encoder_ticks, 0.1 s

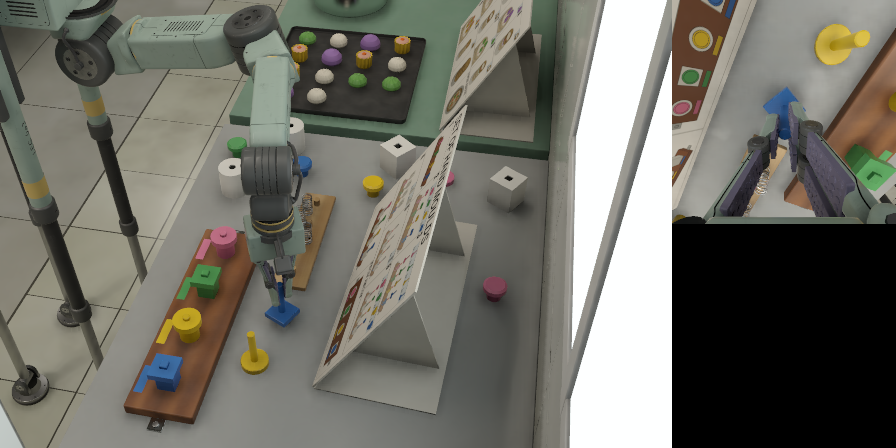R joints 3 105 94 74 75 90 -12, 689 -397 79, 0 0 -100, -90 -43 0, 9. Torso joints 607. Base. Camera 992 -1255 1081, -17 70 -69, 98 21 -2
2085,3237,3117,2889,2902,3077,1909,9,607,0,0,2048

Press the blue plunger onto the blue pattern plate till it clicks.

2106,3270,3099,2861,2877,3111,1876,0,607,0,0,2048
